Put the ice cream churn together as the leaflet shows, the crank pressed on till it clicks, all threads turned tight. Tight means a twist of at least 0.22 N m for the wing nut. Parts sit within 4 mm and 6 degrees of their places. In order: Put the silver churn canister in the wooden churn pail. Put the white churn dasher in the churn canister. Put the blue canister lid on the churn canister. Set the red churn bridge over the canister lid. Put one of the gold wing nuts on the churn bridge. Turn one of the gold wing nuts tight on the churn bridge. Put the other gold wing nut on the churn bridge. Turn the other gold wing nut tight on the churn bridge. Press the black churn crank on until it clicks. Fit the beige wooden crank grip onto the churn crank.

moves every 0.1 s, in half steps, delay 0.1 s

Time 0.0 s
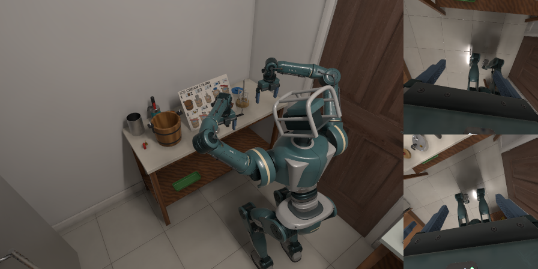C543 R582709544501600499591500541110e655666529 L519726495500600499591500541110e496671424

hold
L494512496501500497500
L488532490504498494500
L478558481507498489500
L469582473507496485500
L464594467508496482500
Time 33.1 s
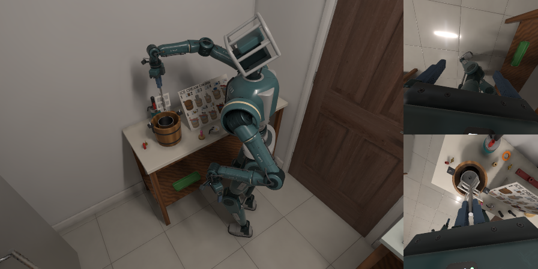C543 R426697562500600500520499598011e495648592 L503800449498600503453496588110e572729420

R501552502498494501500
R502524499
R502508499
hold
hold
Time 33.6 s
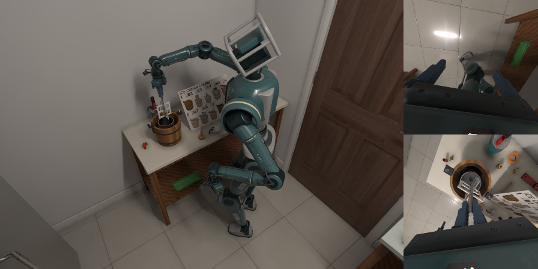C543 R426707563500600500517501599011e495650594 L503800449498600503453496588110e572729420

R496516500502502499500
R491538499
R493554498
R498558501
R501554502
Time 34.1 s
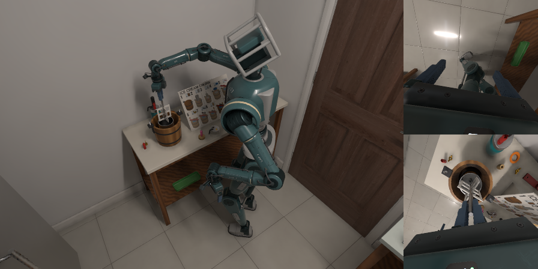C543 R425716562500600500518500598011e493655593 L503800449498600503453496588110e572729420

R500550500
R500558500
R500570500
R498576501
R498570501
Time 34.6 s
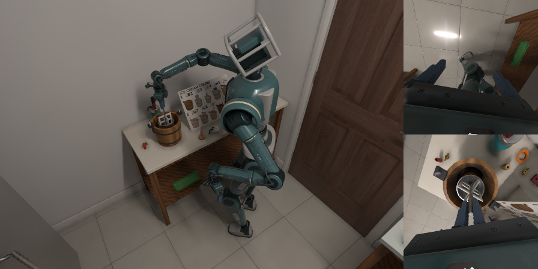C543 R425734562500600500517500598011e492664594 L503800449498600503453496588110e572729420

R500552500
R500536500
R500524500
R500522500500500500521
R500512500
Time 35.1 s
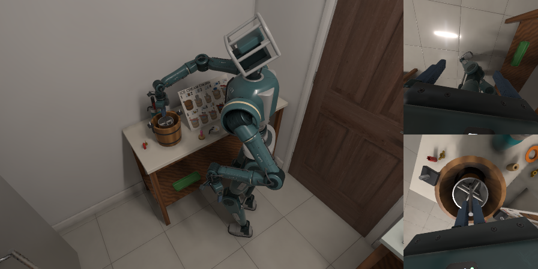C543 R425746562500600500518500598012e491670593 L503800449498600503453496588110e572729420

hold
hold
hold
hold
hold
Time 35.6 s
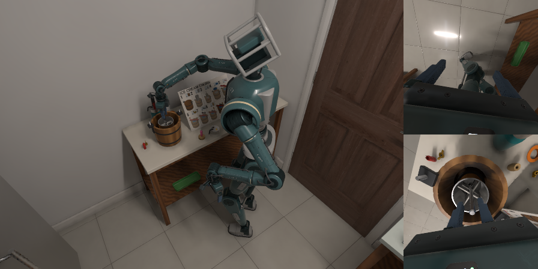C543 R425747562500600500517500598032e491670593 L503800449498600503453496588110e572729420

hold
hold
hold
hold
R500502500e503516507
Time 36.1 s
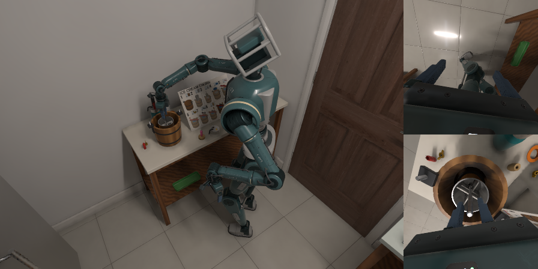C543 R425747562500600500518500598032e491670593 L503800449498600503453496588110e572729420

Re503532514
Re505538513 Le501500502
R501500502e504538509
Re505538507
Re503536503
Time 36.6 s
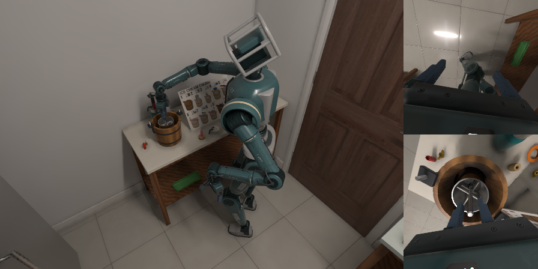C543 R425747563500600500517500598032e492680596 L503800449498600503453496588110e572729420

Re504538500
Re503540497
hold
hold
hold
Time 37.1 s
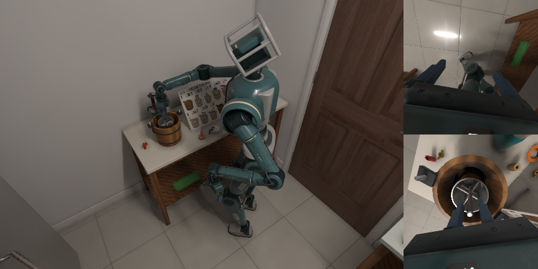C543 R425747563500600500518500598032e493687595 L503800449498600503453496588110e572729420

R500500500
hold
R500494500
R500474500
R503448501500502500500
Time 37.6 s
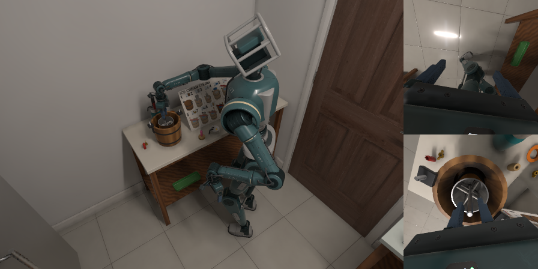C543 R425746563500600500517500598032e493686596 L503800449498600503453496588110e572729420

R505418502500504500500
R513402512501506502500
R538420539501514504500
R562448568501520504526e548494593
R578476586500520504500e566508606
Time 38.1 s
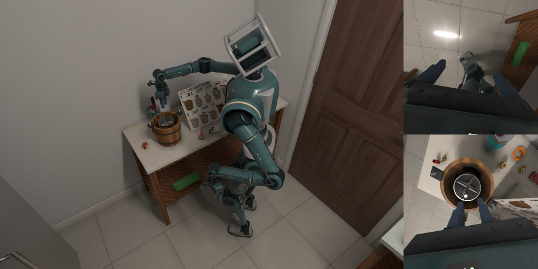C543 R431725568497600501526500597033e499677609 L503800448498600503453496588110e572729420

R580494587500520504500
R582500587501520504500
R585502588503520503500
R583504588503520503500
R583504588501520504500
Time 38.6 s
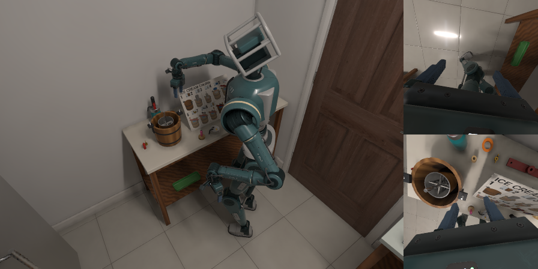C543 R454722592493600504543500590058e522679634 L503800449498600503453496588110e572729420

R583502588501520502500
R583502588503520501500
R582502587503520503500
R583502588503520503500
R583502588503520503500
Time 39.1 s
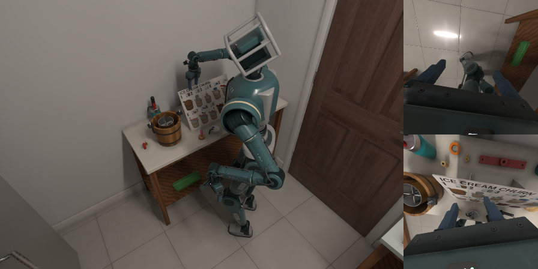C543 R477723616490599507560500580058e553678645 L503800449498600503453496588110e572729420

R582500587503520503500
R583500588503520503500
R582500587503518503500
R582500587503518503500
R582500587503520503500e593484480
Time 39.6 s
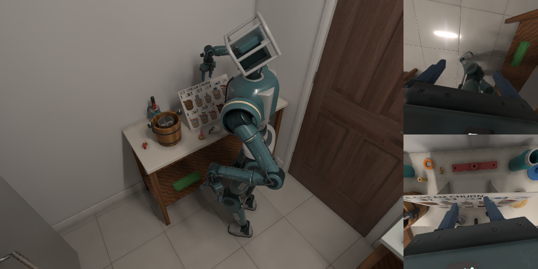C543 R500723641488599512574500568058e583673644 L503800449498600503453496588110e572729420

R583500588505522502500e586490474
R583500588505520502500e579490470
R583500590505520502500e567482468
R583500588505520502500e559484469
R585500588505520502500e551490470
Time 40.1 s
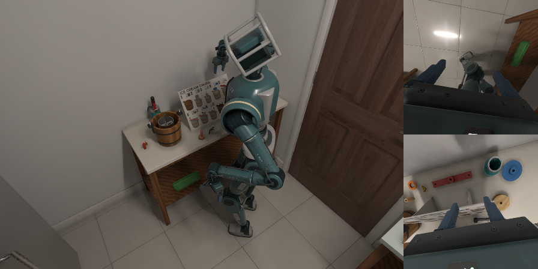C543 R523723665489598519585500552058e604669636 L503800449498600503453496588110e572729420

R582500587505520502500e541494474
R582500587505520502500e534494476
R583502588505520502500e525496482
R585508588504520500500e518500487
R575522580504520500500
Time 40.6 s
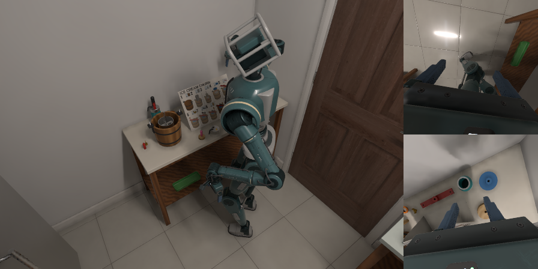C543 R546723689490596525594500535058e612668630 L503800448498600503453496588110e572729420

R562556566504520500500
R546586549506520500500
R523608528506518500500e485514512
R506620511504514500500
R496622501505512502500
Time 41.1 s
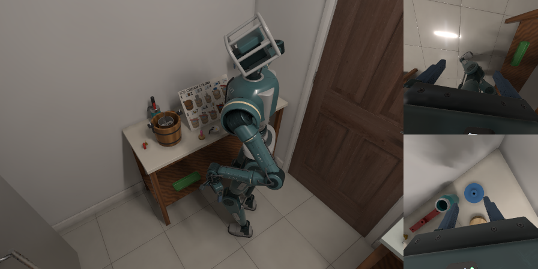C543 R559744703495595530598500518058e609670633 L503800449498600503453496588110e572730420

R500620500504512500500
R500616500503512501500
R498606501503510501500
R500578500502506499500
R499550498502504499500
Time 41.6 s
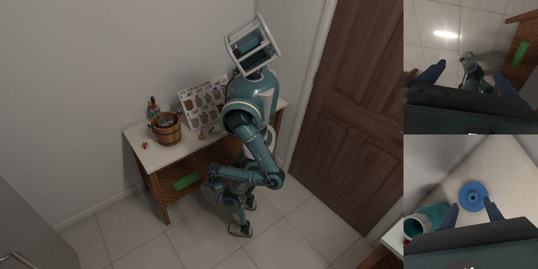C543 R559775703497594534600500508058e595674640 L503800449498600503453496588110e572730420

R499524498
hold
hold
R501502502
R501516508
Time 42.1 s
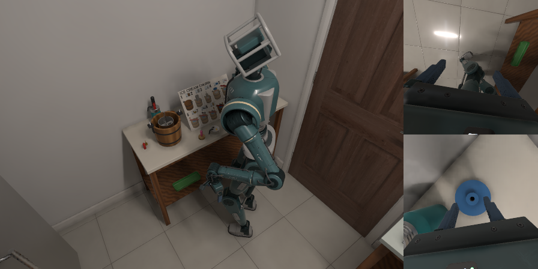C543 R560780703498594534600500506058e592675641 L503800449498600503453496588110e572730420

R503532514
R502540510
R501540504
R500532500
R500524500
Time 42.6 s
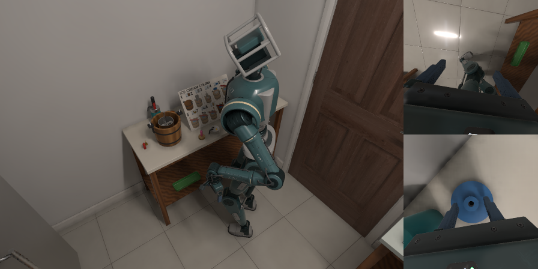C543 R560789705498594534600500506058e583679644 L503800449498600503453496588110e572730420

R500514500
hold
hold
R500500500500500500460
R498500501501500502460
R500500500500500500460
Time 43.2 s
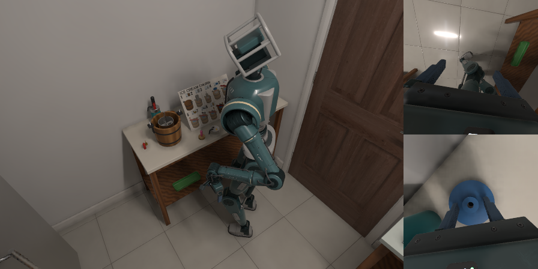C543 R560791705498594534600500506048e581680645 L503800449498600503453496588110e572730420

R500500500500500500460
R500498500500500500462
hold
R500500500
hold
hold
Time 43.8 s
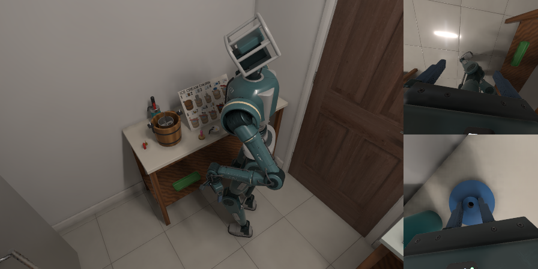C543 R560791705498594534600500506035e581680644 L503800449498600503453496588110e572730420

hold
R500476500
R499446498
R502414499e568460481 Le501500502
R502392499e574458474
R502380499e575462467
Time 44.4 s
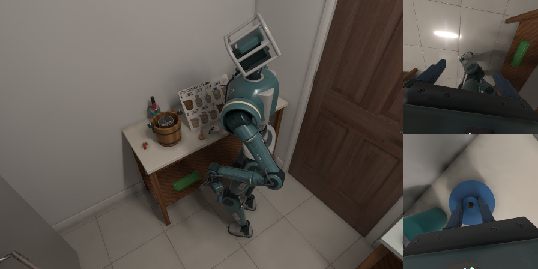C543 R560777705498594534600500506035e595672640 L503800449498600503453496588110e572730420

R499378498
R502382499
R502390499
R500416500e529490480
R500446500
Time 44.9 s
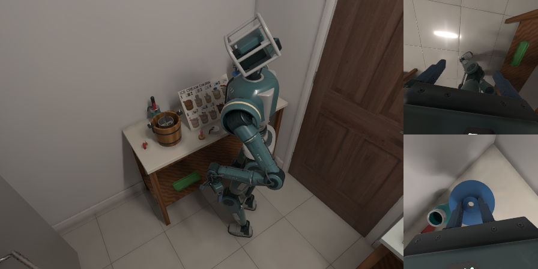C543 R560745705498594535600500506035e608665633 L503800449498600503453496588110e572730420

R500474500
R500494500
hold
hold
hold
hold
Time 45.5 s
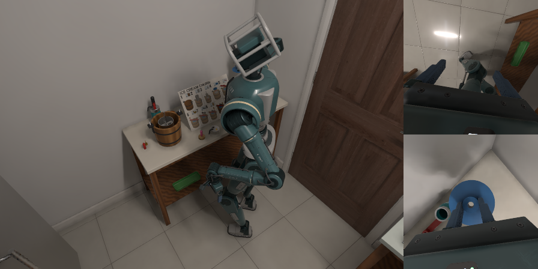C543 R560740705498594534600500506035e609665632 L503800449498600503453496588110e572729420

B501502502
B503508508
B507515517
B510522525
B512528531
B513531535
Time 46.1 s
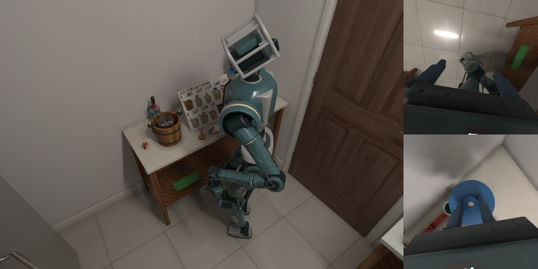C543 R544740698496594534599500512035e593665627 L502800439498600503448496585110e572729413

B513531534
B512528532
B510524527
B507518520
B504510512
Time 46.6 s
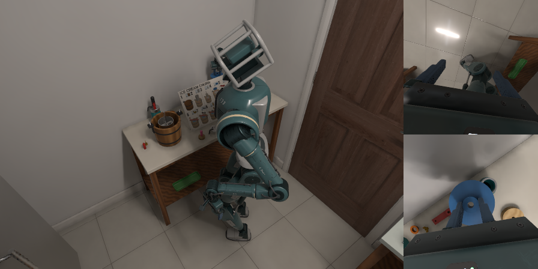C543 R511740681492594534597500524035e571665618 L500800419498600503438496579110e574729403

hold
hold
hold
hold
hold
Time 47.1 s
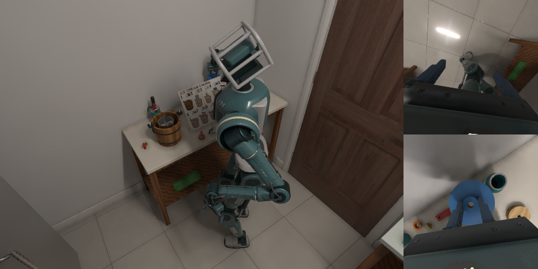C543 R508740679491594533597500525035e570665617 L501800417498600503437496578110e574729402

hold
hold
R500474500
R499446496500498500500
R491422482500496500500
